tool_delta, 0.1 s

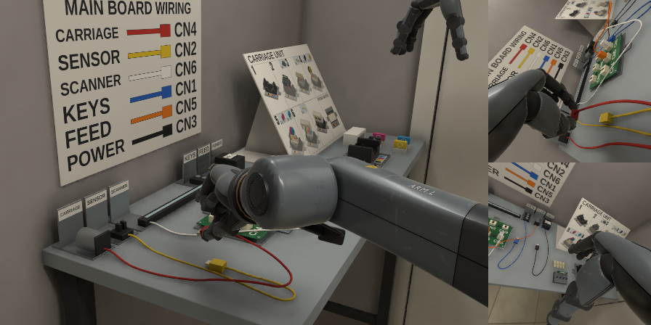R 325 68 875, 0 100 0, -65 0 76, 96, tips 17 -13 122, 29 106 124, 6 107 125, -18 107 121. L -35 299 625, -47 81 34, 7 42 -90, 0, tips 11 -36 123, 25 -60 124, 6 -44 65, -13 -41 58. Base. Camera 378, 1 31 95, 100 -3 0

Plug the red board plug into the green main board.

R499501501500500500500 L503478492491514469500t509475490i498524488m500500499r500500500 B500500500
